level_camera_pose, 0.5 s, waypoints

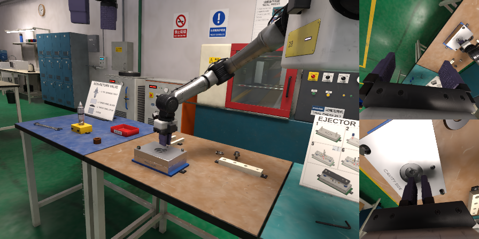R -46 335 915, -2 100 3, 72 -1 70, 13. L -195 -84 536, -3 100 5, 24 -4 97, 94. Base. Camera 439, 1 24 97, 100 -6 0
R488584479498600503572499570013 L451479384497600505524496597094 B500500500

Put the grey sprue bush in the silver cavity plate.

R535581489489593534590495543046 L452479384
